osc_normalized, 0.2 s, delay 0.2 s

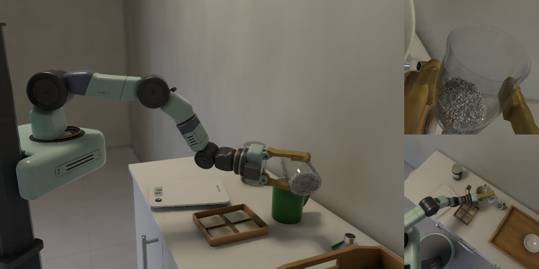R 250 -521 153, 6 -100 -6, -15 -7 99, 67. Camera -474 -594 439, 88 38 -27, 40 -92 1

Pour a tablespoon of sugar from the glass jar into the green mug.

[0.013, 0.003, 0.005, -0.054, 0.091, 0.003, -0.17]
